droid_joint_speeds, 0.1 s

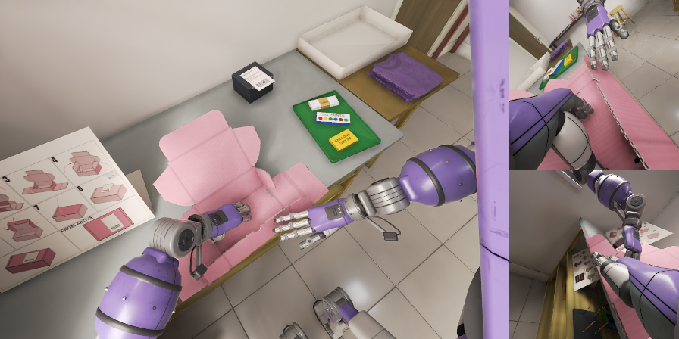R joints 70 70 -92 134 27 -19 21, 310 -89 804, 12 23 -97, 41 88 26, 30, tips 55 104 75, 27 144 97, 4 154 102, -18 149 92. L joints 72 48 -63 107 80 -56 -43, 443 88 815, 10 -1 -99, -4 100 -1, 96, tips 16 9 123, 21 -106 124, 3 -107 125, -13 -107 122. Torso joints 418. Base. Camera 243 101 1453, 44 -24 -87, -56 -83 -6

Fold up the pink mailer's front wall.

[-1.78, 0.03, 1.19, 0.19, -1.88, 0.13, 1.24, 0.69, 0.000, 0.000, 0.000, 0.000, 0.000, 0.000, 0.000, 0.000, 0.000, -0.009, -0.004, 0.012, 0.00, 0.00, 0.00, 0.00, 0.00, 0.00, 0.00, 0.10, -0.013, 0.011, -0.008, 0.000, 0.000, 0.000, 0.000, 0.000, 0.000, 0.000, 0.000, 0.000, 0.000, 0.000, 0.000, 0.00]
